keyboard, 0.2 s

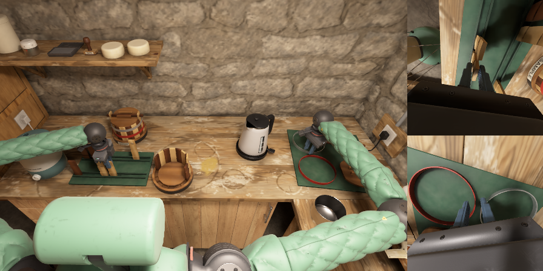R 556 891 803, 0 100 0, -36 0 93, 26. L -456 862 684, 0 100 0, 3 0 100, 16. Base. Camera 1873, 0 70 71, 100 0 0

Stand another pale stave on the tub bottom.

L> x16
